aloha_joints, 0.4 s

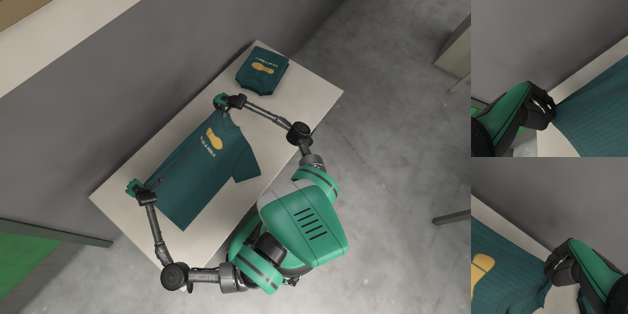R joints 67 48 -50 70 54 -54 17, 691 -354 1005, 19 1 -98, 98 0 19, 0, tips 15 44 122, 19 58 125, 5 57 125, -12 53 122, -28 55 109. L joints 83 45 -78 76 53 -52 39, 692 253 1005, 18 1 -98, -98 1 -18, 2, tips 17 -42 123, 23 -59 126, 4 -58 125, -13 -53 122, -28 -55 109. Torso joints 293. Base. Camera 100 247 2248, 24 -31 -92, -79 -62 0
[1.445, 0.783, -1.365, 1.326, 0.927, -0.905, 0.683, 0.02, 0.017, -0.042, 0.123, 0.023, -0.059, 0.126, 0.004, -0.058, 0.125, -0.013, -0.053, 0.122, -0.028, -0.055, 0.109, 1.163, 0.834, -0.880, 1.226, 0.940, -0.935, 0.301, 0.00, 0.015, 0.044, 0.122, 0.019, 0.058, 0.125, 0.005, 0.057, 0.125, -0.012, 0.053, 0.122, -0.028, 0.055, 0.109, 0.293, 0.000, 0.000, 0.000]

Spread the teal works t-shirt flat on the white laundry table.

[1.490, 0.828, -1.379, 1.377, 0.911, -0.884, 0.711, 0.00, 0.019, -0.069, 0.108, 0.020, -0.041, 0.118, 0.004, -0.050, 0.121, -0.012, -0.053, 0.122, -0.028, -0.055, 0.109, 1.167, 0.864, -0.860, 1.305, 0.904, -0.933, 0.351, 0.00, 0.019, 0.070, 0.109, 0.020, 0.041, 0.119, 0.005, 0.049, 0.121, -0.012, 0.053, 0.122, -0.028, 0.055, 0.109, 0.291, 0.000, 0.000, 0.000]
